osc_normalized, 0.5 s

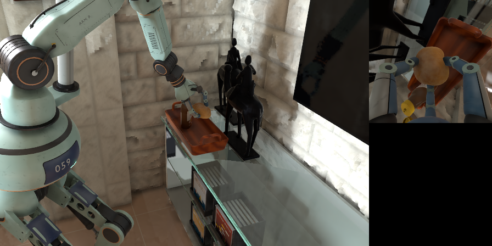R 257 539 685, 41 36 -84, -63 -56 -54, 55, tips 0 -35 147, 31 18 147, -31 18 147. Camera 705 -599 1272, -36 80 -47, 91 41 0

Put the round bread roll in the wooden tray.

[0.017, 0.013, -0.289, 0.000, 0.000, 0.000, 0.28, 0.000, 0.000, 0.000, 0.000, 0.000, 0.000, 0.000, 0.000, 0.000]
